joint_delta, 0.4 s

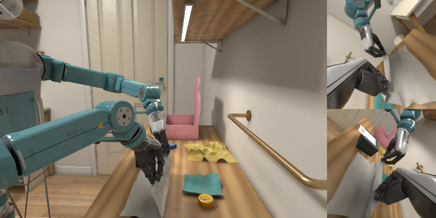R joints 67 26 -64 91 55 -59 -10, 576 -52 95, 20 -7 -98, 46 88 3, 0, tips 14 37 125, 21 49 125, 4 47 126. L joints 83 34 -84 85 84 -44 -32, 593 90 109, 25 2 -97, -26 96 -5, 0, tips 13 -39 124, 24 -44 124, 4 -50 126. Torso joints 260. Base. Camera 637 -543 378, -7 98 -19, 100 7 0

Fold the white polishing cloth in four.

R522474507422534512444500t502512496i499491497m500496498 L503459518415539484436501t504481493i495509496m500506496 B500500500
